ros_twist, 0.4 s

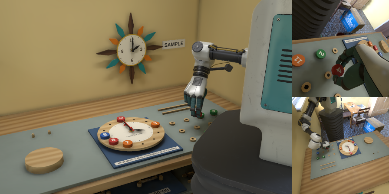R 325 -473 86, 0 -1 -100, -6 100 -1, 27, tips 15 26 124, 23 68 125, 6 68 125, -10 41 57, -21 41 52. Base. Camera -30 601 590, 45 -82 -37, -88 -48 0

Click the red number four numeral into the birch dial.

twist: {linear: {x: 0.119, y: 0.189, z: 0.001}, angular: {x: -0.01, y: 0.01, z: -0.61}}
gripper: {position: 0.012}
thumb: {thumb_x: 0.003, thumb_y: -0.002, thumb_z: 0.002}
index: {index_x: 0.000, index_y: 0.000, index_z: 0.000}
middle: {middle_x: 0.000, middle_y: 0.000, middle_z: 0.000}
ring: {ring_x: -0.001, ring_y: 0.006, ring_z: -0.003}
little: {little_x: 0.000, little_y: 0.000, little_z: 0.000}
cmd_vel: {linear: {x: 0.000, y: 0.000}, angular: {z: 0.000}}
